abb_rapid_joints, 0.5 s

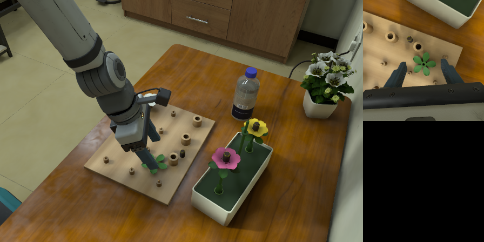R joints -41 46 111 98 -3 87, 508 373 65, 32 22 -92, 57 -82 0, 68. Torso joints 524. Camera 803 25 631, -38 58 -72, 81 58 4
MoveAbsJ [-40.8,46.0,110.6,98.5,-2.6,86.9], vmax, fine, tool0;
g_MoveTo 68.4;
Set_torso [523.8];

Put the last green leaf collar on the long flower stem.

MoveAbsJ [-43.2,47.6,107.0,119.8,-11.5,85.7], vmax, fine, tool0;
